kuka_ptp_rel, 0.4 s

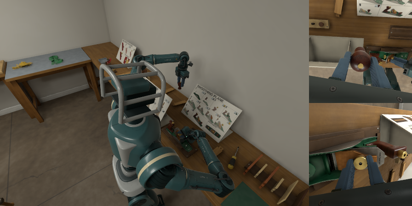R joints 61 25 -86 98 -91 47 43, 383 86 930, -12 70 -71, -28 66 70, 25. L joints 129 48 -117 82 -66 97 28, 497 315 1211, 0 0 -100, -2 -100 0, 38. Torso joints 468. Base. Camera -92 -459 1826, 33 69 -65, 90 -43 0

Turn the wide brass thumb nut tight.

R: PTP_REL {A1 -0.13, A2 0.02, A3 0.12, A4 0.04, A5 -0.12, A6 -0.01, A7 6.04}
R: GRIP(17.3)
L: GRIP(30.5)
